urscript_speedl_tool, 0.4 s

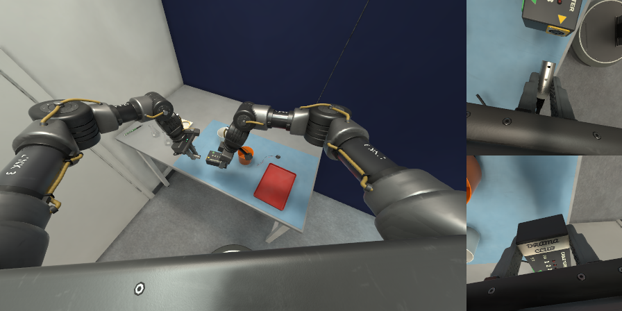R -46 610 418, -30 95 9, -27 0 -96, 60. L -191 610 448, 30 95 -8, -28 0 -96, 17. Base. Camera 1588, 0 81 59, 100 0 0

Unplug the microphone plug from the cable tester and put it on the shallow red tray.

speedl(in_tool([0.000, 0.000, 0.000, 0.00, 0.00, 0.00]), a=5) # right
rq_move(139) # right
speedl(in_tool([-0.003, -0.001, 0.000, 0.00, 0.00, 0.00]), a=5) # left
rq_move(255) # left
set_base([0.000, 0.000, 0.000])
